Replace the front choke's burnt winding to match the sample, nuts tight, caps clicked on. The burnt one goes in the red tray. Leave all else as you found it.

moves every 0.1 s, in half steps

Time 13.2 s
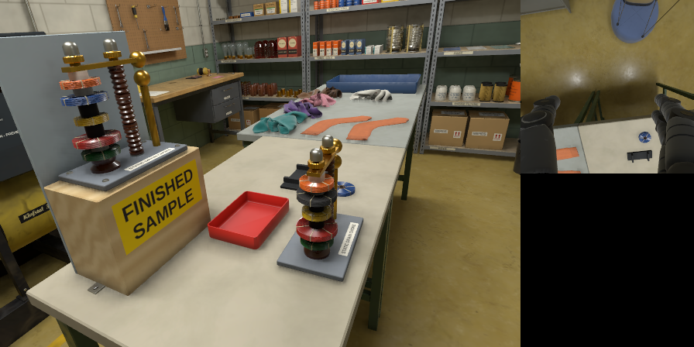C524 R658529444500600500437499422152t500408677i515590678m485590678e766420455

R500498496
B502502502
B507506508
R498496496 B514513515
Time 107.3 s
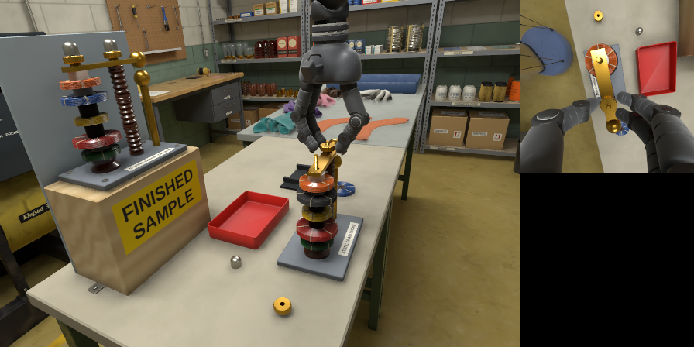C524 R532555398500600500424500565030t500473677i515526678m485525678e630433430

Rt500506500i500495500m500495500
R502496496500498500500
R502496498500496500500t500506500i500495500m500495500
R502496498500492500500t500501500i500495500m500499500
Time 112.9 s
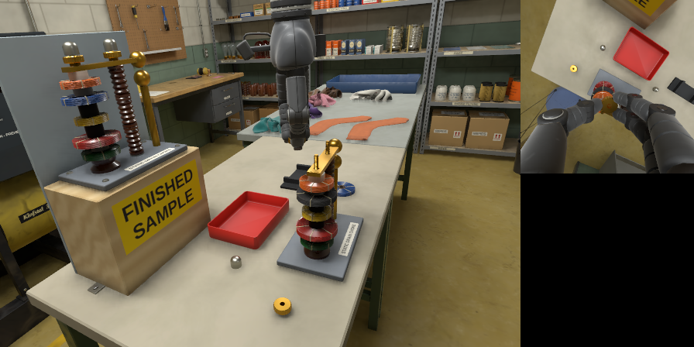C524 R514547382501600501507499600016t500481676i515519678m485520678e608409410

R445536451498552502500
R449546451498550504500
R451556453500546504500
R453564457500542502500
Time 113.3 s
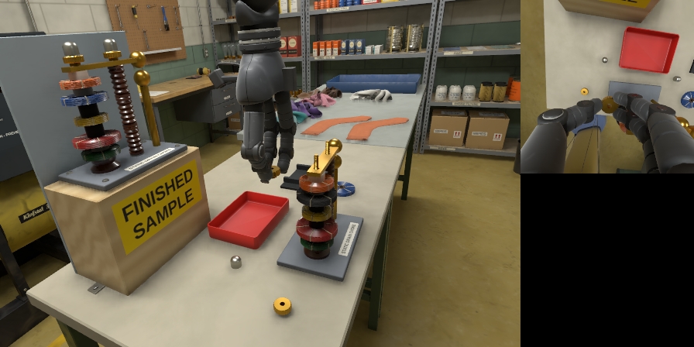C524 R502557372501600501543499590016t500481676i515519678m485520678e589413408

R459574461500538502500
R466582468500532504500
R474588476500526504500
R481592481498520502500
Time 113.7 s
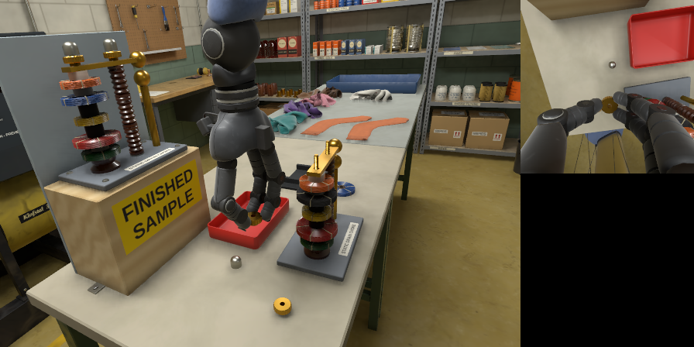C524 R493575365501600501565499576016t500481676i515519678m485520678e570422406

R489596489498512502500
R494596492500506504500e449572519
R500586496e464588536
R504572498500500502500e476578536
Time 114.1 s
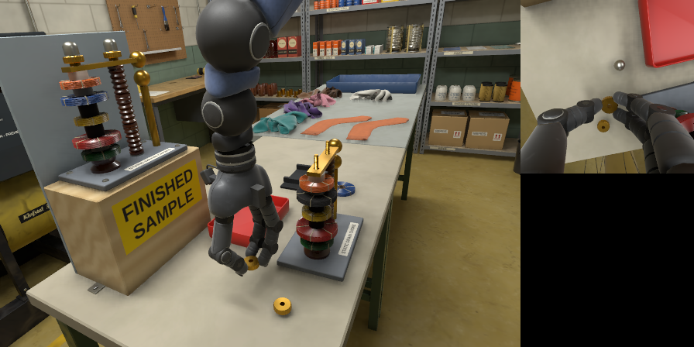C524 R491596363501600501570499572016t500481676i515519678m485520678e559437409

R504548500
R504528498
R502514498t500513495
R502508498t500509497i500492497m500491497
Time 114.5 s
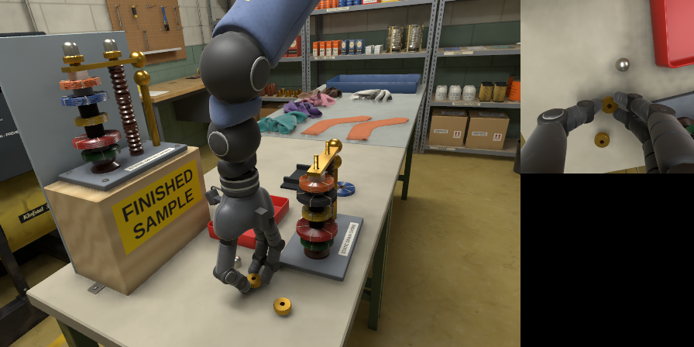C524 R492605363500600500570500572016t500481676i515519678m485520678e555443411

R500502498
Rt500510497
Rt500512496i500491497m500489497
Rt500513495i500490496m500488496
Rt500509497i500493498m500492498
R502498498t500502499i500498499m500498499
R502496498t500499500i500501500m500501500
Rt500497500i500502500m500502500
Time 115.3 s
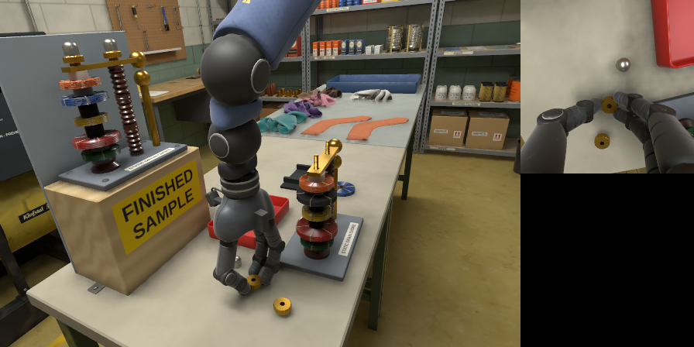C524 R491605363500600500570500572019t500479677i515520678m485521678e555443411

R502492498t500497500i500504500m500503500
R502482498t500494500i500505500m500505500
R502466498t500491500i500509500m500509500
R502442498t500493500i500507500m500506500
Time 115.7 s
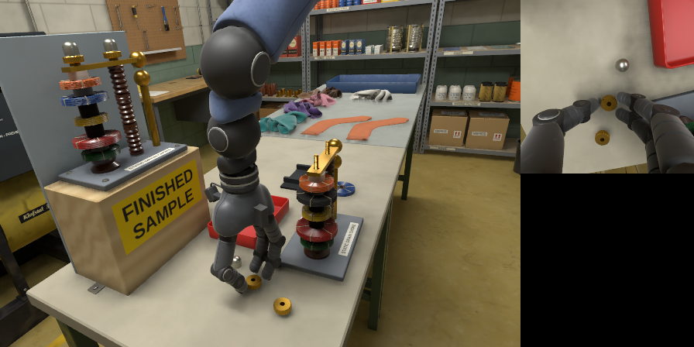C524 R491602363500600500570500572030t500473677i515525678m485527678e557441411

R504420498500502500500i500504500m500503500
R506402500500504500500
R508396501500506500500
R512396507500510498500e557462508
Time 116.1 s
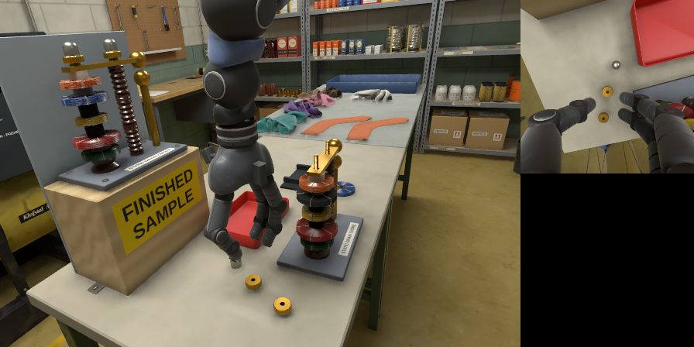C524 R492582364499600500571501570038t500469677i515529678m485530678e568431411

R519398513500518498500
R527402518500526498500
R535408522500532498500
R542416527500538498500
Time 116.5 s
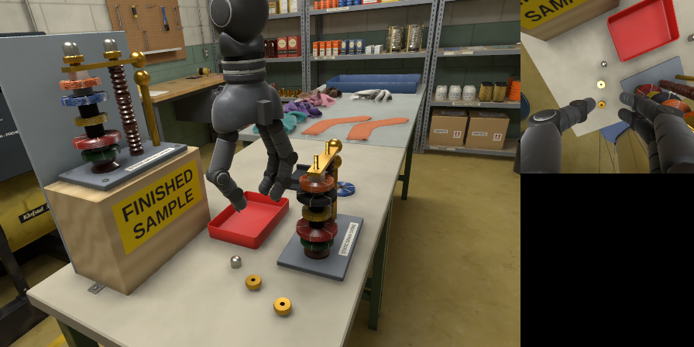C524 R497562368499600499583501556038t500469677i515529678m485530678e584424415

R548426535502544498500
R553438539502550498500
R557448540500554498500e578516535
R561460546500558498500e579528539
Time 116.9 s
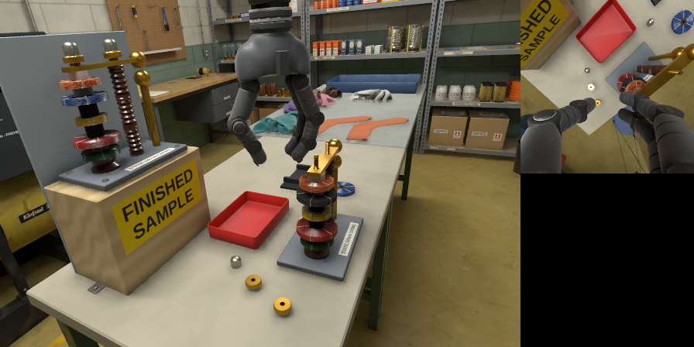C524 R508548376499600499597501524038t500469677i515529678m485530678e603424421

R565470548502560498500e574532535
R565480546502560498500
R561490544502558498500e568532528
R559500540502554496500e561506510
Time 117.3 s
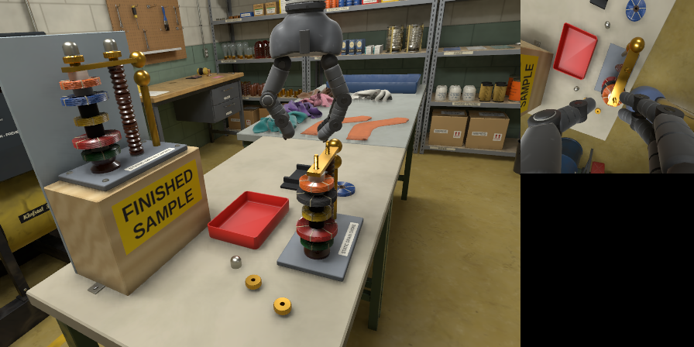C524 R521544387498600499598501480038t500469677i515529678m485530678e620431429

R548508533502546496500e546482493
R531512522502530498500e529478488
R517512511502514500500e513486491
R508506503502506500500
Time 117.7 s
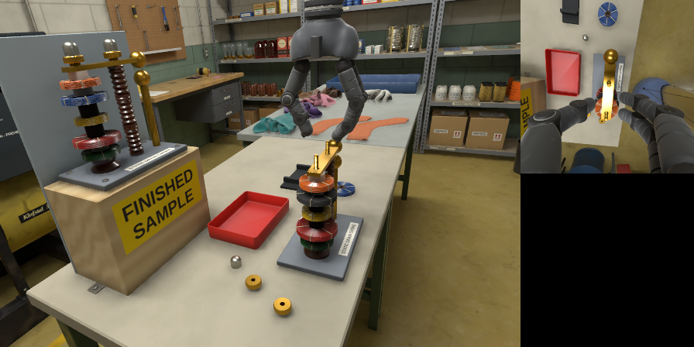C524 R528547392499600500590500457038t500469677i515529678m485530678e628427427

R504500500
hold
hold
R504504496
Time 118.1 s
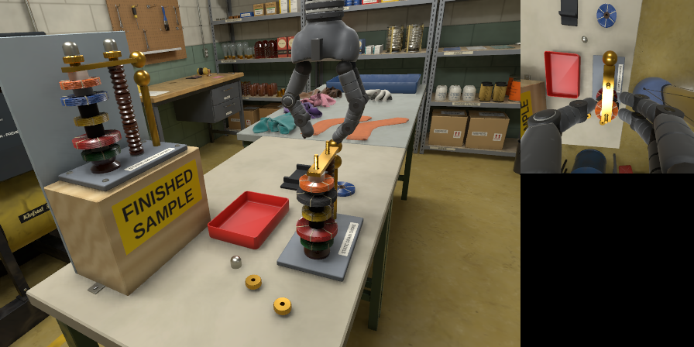C524 R529547393500600500590500456038t500469677i515529678m485530678e628427427

R504516496
R502532498
R502544500
R502544498
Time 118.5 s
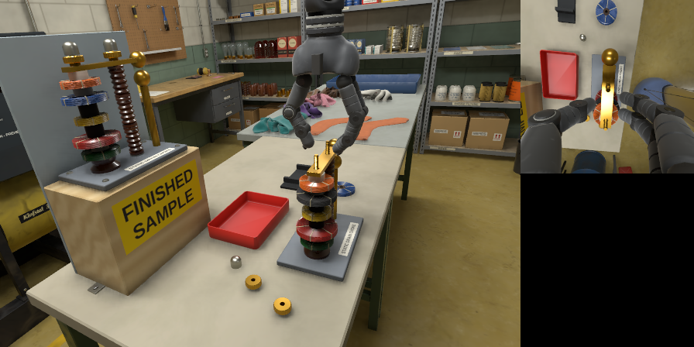C524 R529554393500600500590500456038t500469677i515529678m485530678e625430429

R502534498500500500500
R502522496
R502512496
R502504498
